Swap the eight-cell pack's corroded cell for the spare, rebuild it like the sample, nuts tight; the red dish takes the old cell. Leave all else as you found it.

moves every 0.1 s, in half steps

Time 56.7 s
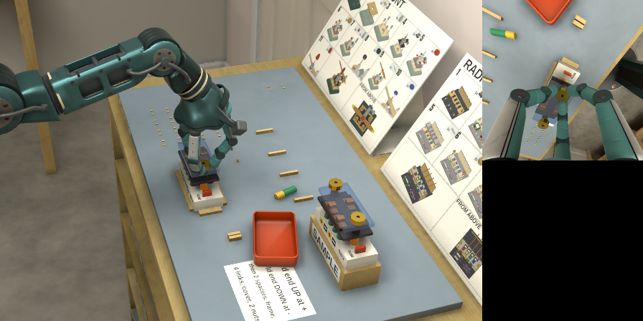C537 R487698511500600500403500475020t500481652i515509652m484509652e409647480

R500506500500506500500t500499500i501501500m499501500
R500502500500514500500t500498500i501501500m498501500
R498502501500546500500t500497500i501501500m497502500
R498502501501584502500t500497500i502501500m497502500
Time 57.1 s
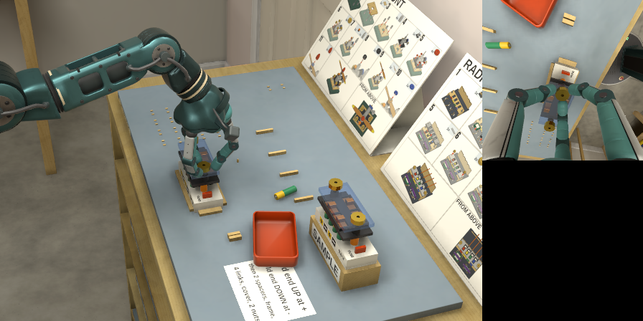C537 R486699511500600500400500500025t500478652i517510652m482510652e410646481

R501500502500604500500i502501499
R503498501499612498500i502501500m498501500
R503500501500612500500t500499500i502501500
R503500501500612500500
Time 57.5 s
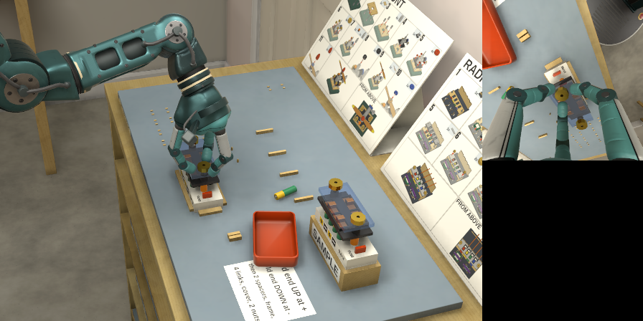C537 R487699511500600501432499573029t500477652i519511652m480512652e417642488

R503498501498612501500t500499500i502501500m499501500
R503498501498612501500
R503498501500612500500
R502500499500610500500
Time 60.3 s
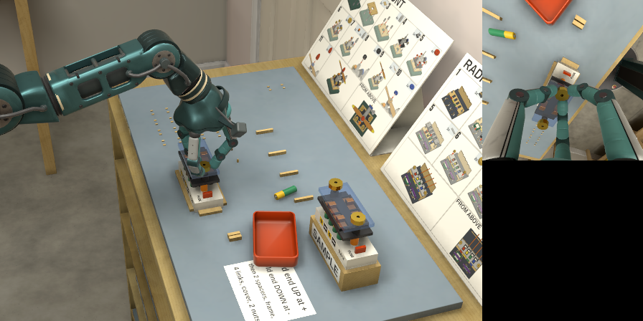C537 R487699510500600500403500475019t500481651i515509651m486508650e409647479

R498490501t500505498i496496498m503497498
Ri496496498m503496498
Ri497496498m503496498
R499496498t500506497i495495497m505495497
Rt500507497i494494497m506494497
Rt500506497i495495497m505495497
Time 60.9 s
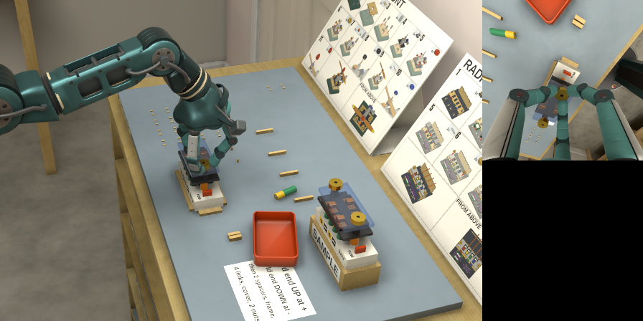C537 R486698511500600500403500475018t500481651i515508651m485508650e409647479

R502502499t500502499i498498499m502498499
R502506499500502500500t500499500i501500500m499500500
R500506500500506500500t500499500i501501500m499501500
R501502502500514500500t500498500i502501500m498501500
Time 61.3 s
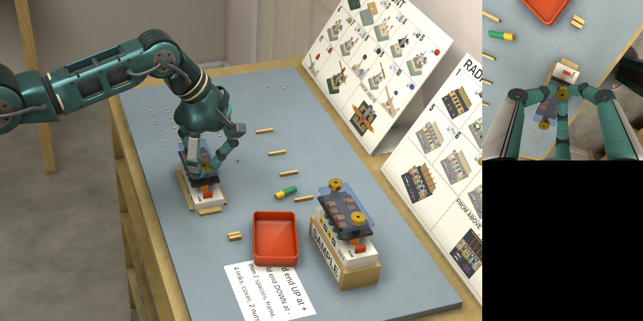C537 R487699510500600500402500478022t500480652i517510651m485509651e409647480

R499500503500546500500m498501500
R498500501501584502500
R500502500500604500500t500499500i501501500m498501500
R503500501500610500500t500499500i502501500
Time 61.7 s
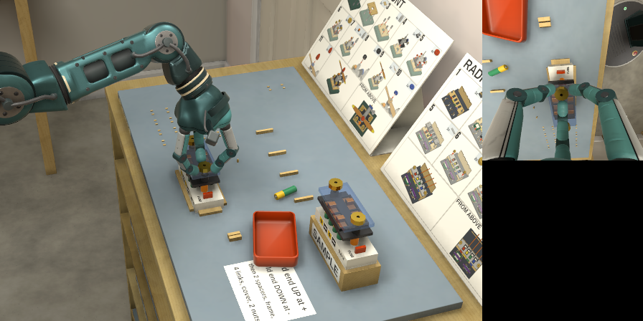C537 R486699511500600500408500539026t500478652i518510651m483510651e412645484

R501500502500612500500
R503500501498614501500m499501501
R503500501498614501500t500499501i501501501m498501502
R503498501500612500500m498501501
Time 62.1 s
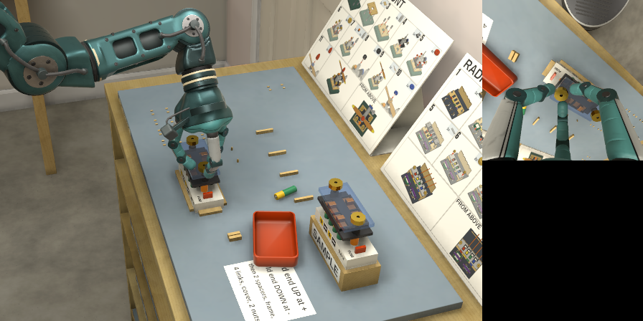C537 R487699511500600500468500595029t500477652i520511652m481511652e423637492

R501498502500612500500i501501501
R502498499498608501500t500499500m499501500
R501498497498574501500
R499500498500530500500
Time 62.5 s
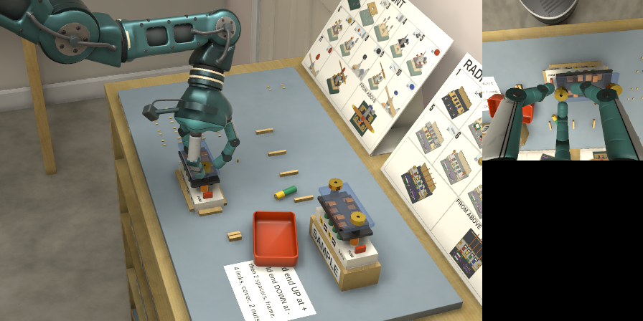C537 R487699511500600500531500595031t500476652i520512652m480512652e436625497

R499500498500506500500
hold
hold
R500502500500498500500t500501500i499499500
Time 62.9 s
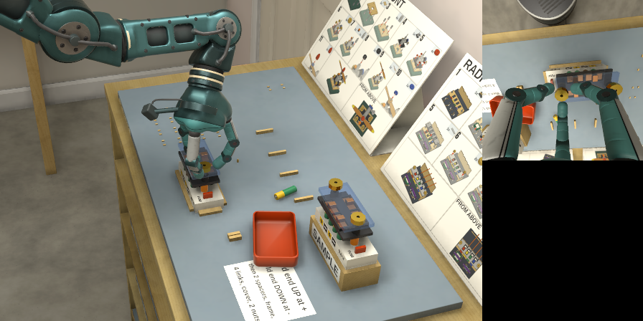C537 R487699511500600500531500595031t500476652i520512652m479512652e436625497

R500502500500496500500t500507500i494496500m505497500
R500500500500494500500t500509500m507496500
R500498500500484500500t500503499i495497498m505497499
R499500503502446499500t500506497i492495496m508495496
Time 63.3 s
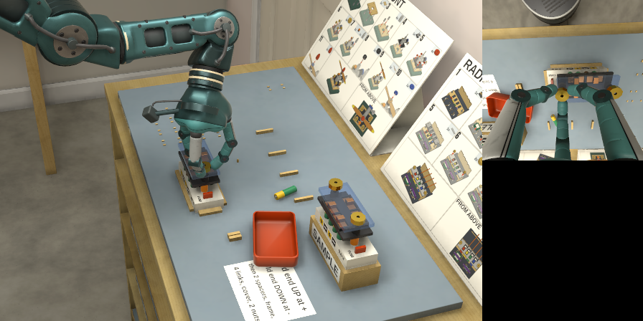C537 R487699510500600500521500598020t500480653i515509652m484509652e435626497

R499500503502408499500t500510495i488493493m512493493
R498500501500392500500i490494494m511494494
R498498501500388500500
R498498501500386500500
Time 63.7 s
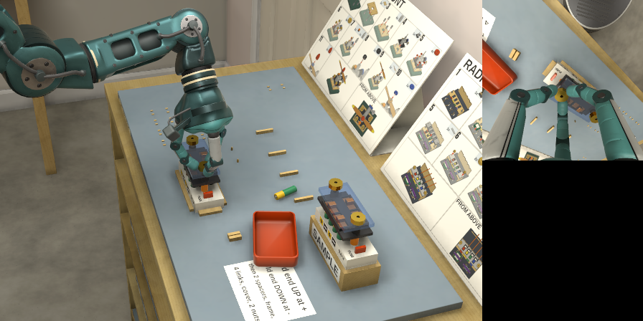C537 R487699510499600500454499589018t500482652i514508651m485509651e422637492

R498500501499386498500
R498500501501388497500
R498498501502388499500
R500498500502390499500
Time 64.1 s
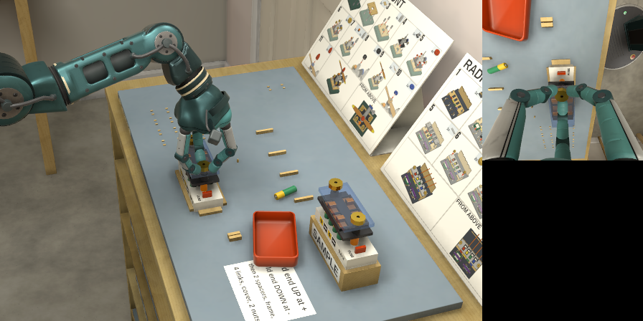C537 R486699510499600500401499515018t500482652i514508651m485509651e412645484

R500500500502396499500
R500500500501432497500
hold
R499498503500496500500
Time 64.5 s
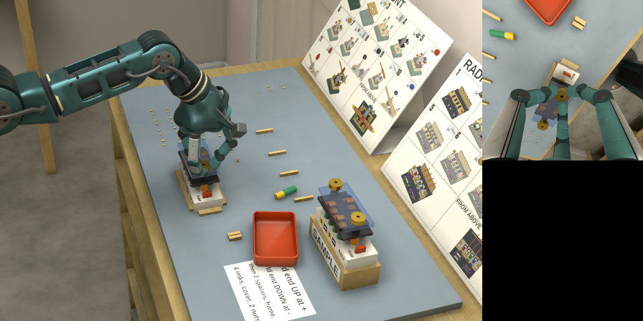C537 R487699510501600500403501475018t500482652i514508651m485509651e409647479

hold
Ri491494495m510493494
Rm510493494
R500496500m510493494
R500492500i491494495m510493494
R500492500i492494495m510492494
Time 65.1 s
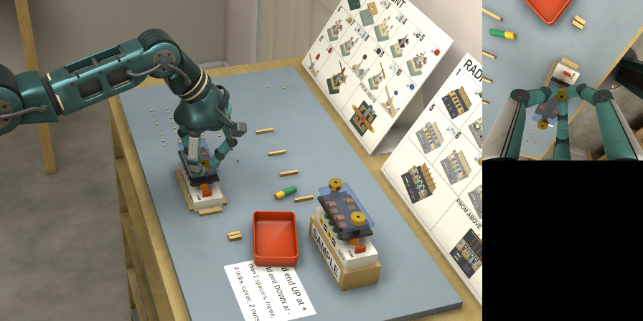C537 R487698510500600500403500475018t500482652i514508651m485509651e409647479

Ri492494496m510492494
Ri492494496m510492494
R499496498i492494496m510492494
Ri492494496m510492494
Rt500507496i494495496m508493495
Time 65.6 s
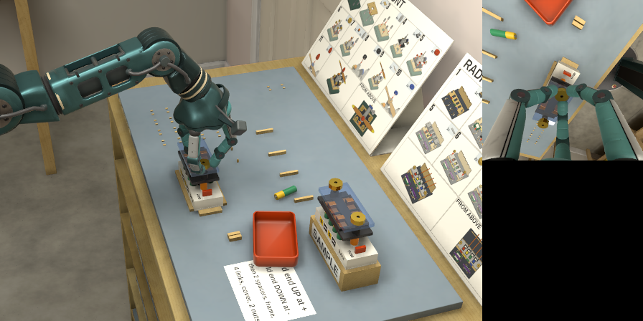C537 R487698510500600500403500475018t500482652i514508651m485509651e409647479

R500502500t500503499i498498499m503497499
R500506500500502500500t500499500i501500500m499500500
R500506500500506500500t500499500
R499502503500514500500t500498500i501501500m498501500
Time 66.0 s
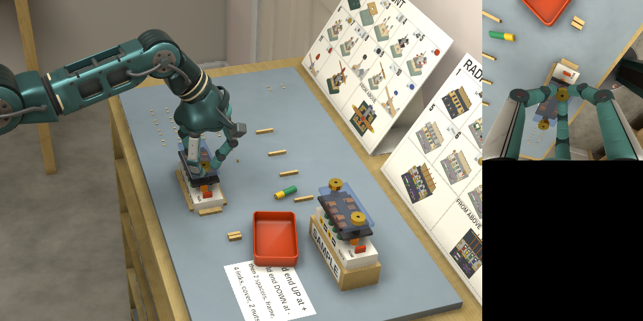C537 R487699510500600500403500477021t500480652i516509652m484509652e409647480

R499500503501546502500t500498500i501501500m498501500
R499502503501584502500t500497500i502501499m497502500
R501502502498604501500m498501500
R501500502497610499500i502501500
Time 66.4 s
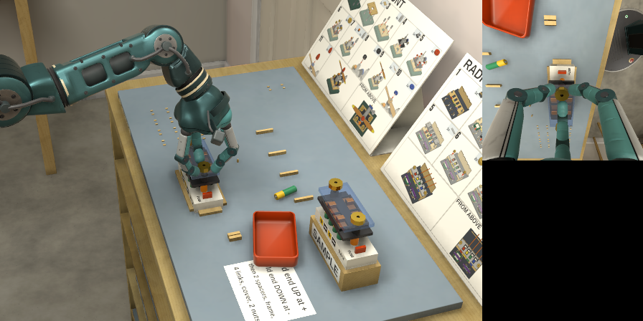C537 R487699510499600500404499529027t500477652i518510651m481511652e412645484

R503498501499612498500t500499500i502501501m499501501
R503500501500614500500t500499500i502501501m498501501
R503500501500614500500i502501501
R501498502500612500500
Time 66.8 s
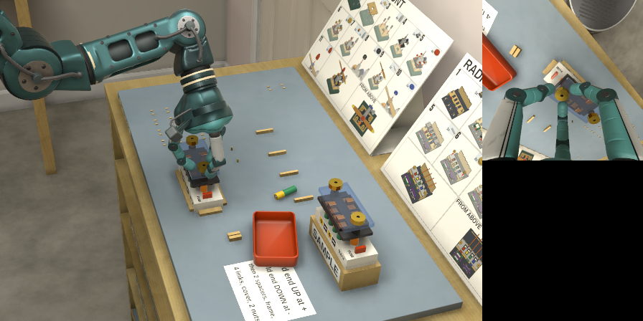C537 R487699511500600500458500591030t500476652i520511652m480512652e423637492

R501498502500612500500
R502500499498608501500t500499500
R501498497498574501500
R501498497500532500500
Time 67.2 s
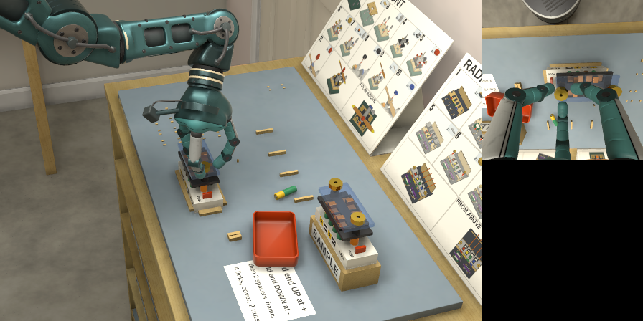C537 R487699511500600500528500596031t500476652i520512652m479512652e436625497

hold
hold
R498500501500498500500t500501500i499499500m501499500
R498500501500496500500t500506500i494497500m506496500
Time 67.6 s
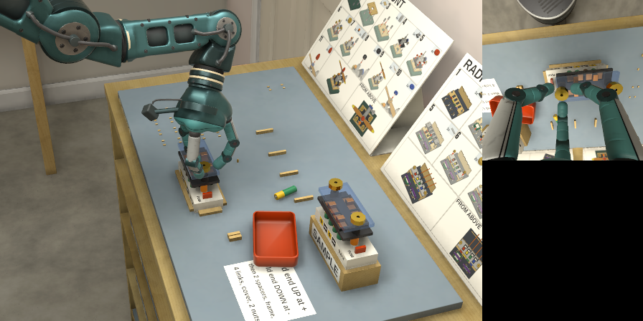C537 R487699511500600500531500595031t500476652i520512652m479512652e436625497

R500502500501492502500t500511500i491495500m509495500
R500500500501482502500t500503499i496498498m504497498
R500500500500448500500t500505497i493496496m507496496
R498500501499410498500t500508495i490494494m511494493
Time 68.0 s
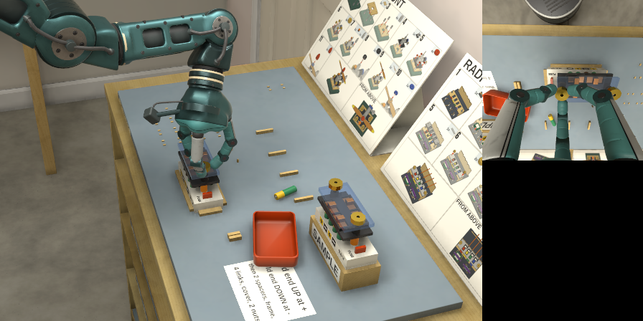C537 R487699510500600500513500599020t500480652i515509652m485509652e433628496

R498500501499392498500t500507497i492495496m508495496
R497498499500388500500t500507497i491495496m508495496
R499498498500388500500t500508496i490494494m509495495
R499500498500388500500
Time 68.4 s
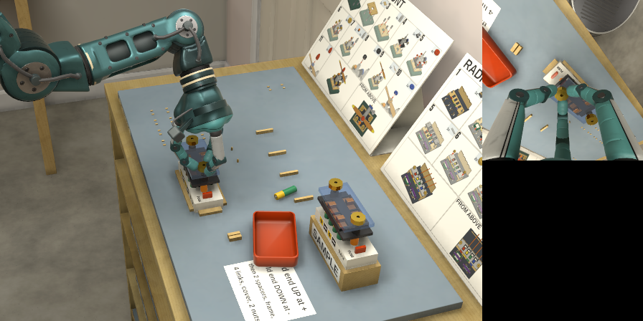C537 R487699511499600500436500577018t500481651i514508651m486508651e419640490

R499498498502388499500
R497498499502388499500i491494495
R497498499499390498500
R499498498499396498500
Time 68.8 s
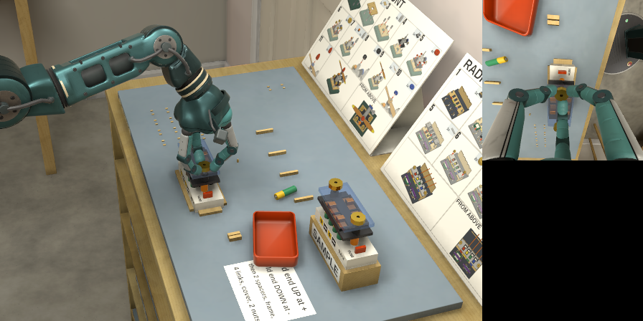C537 R486699510499600500400499505018t500481651i514508651m486508651e410646482

R502498499501434497500
R502498499502474499500
Rt500507497i494495496m506495497
Rt500505498i496496498m504496498
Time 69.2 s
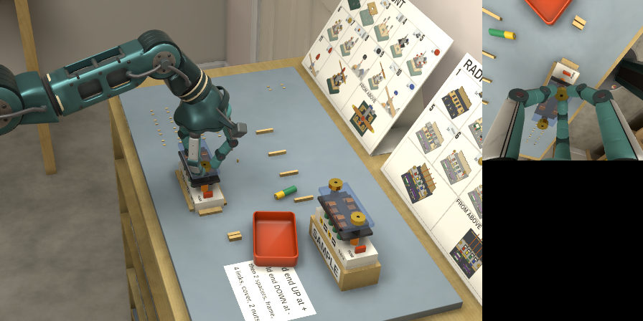C537 R487699510500600500403500475018t500481651i514508651m486508651e409647479

Ri496496498m504496498
Ri495495498m505496498
Ri495495497m505496497
R499498498i495495497m505496497
Ri495495497m505496497
Ri496495497m505496497
Ri496495497m505496497
Ri496495497m504496497
R499496498i496495497m504496497
R499492498t500506497i496495497m504495497
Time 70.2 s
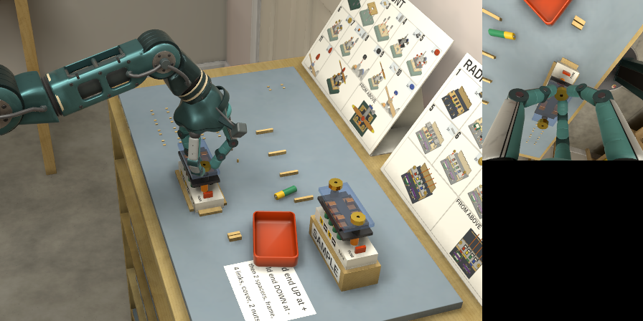C537 R486698510500600500403500475019t500480651i514508651m485509651e409647479

R499488498i496495497m505495497
Rt500507497i495494497m506494497
Rt500508496i494493496m507493496
Rt500505498i497496498m503496498
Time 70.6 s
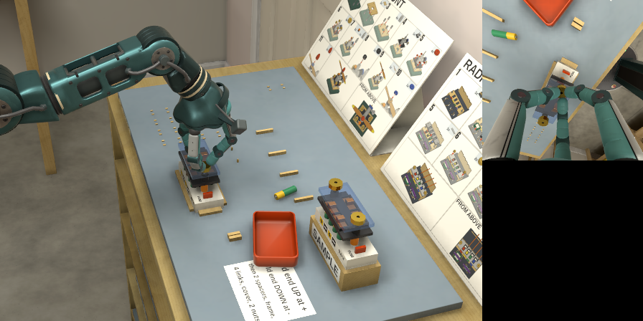C537 R487697510500600500403500475010t500486649i511506650m488507650e409647479

Rt500501500i495497497m506497497
Ri496498498m505497498
R500502500498502501500t500496502i501501500m499500500
R500504500498504501500t500491503i508504502m493504502
